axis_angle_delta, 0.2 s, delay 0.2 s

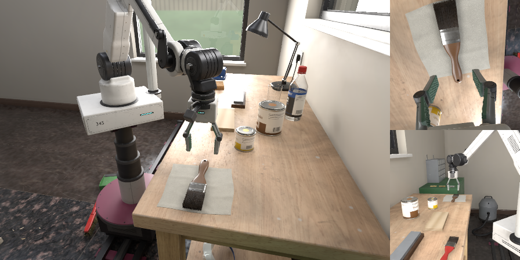R 706 94 100, 0 0 -100, -65 -76 0, 70. Base. Camera 1225 -218 479, -78 43 -46, 48 87 0

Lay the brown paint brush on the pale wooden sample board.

position: 0.0 0.0 -1.3; rotation: 0.02 -0.98 0.21 0.2; gripper: 6.6
base: 0.0 0.0 0.0
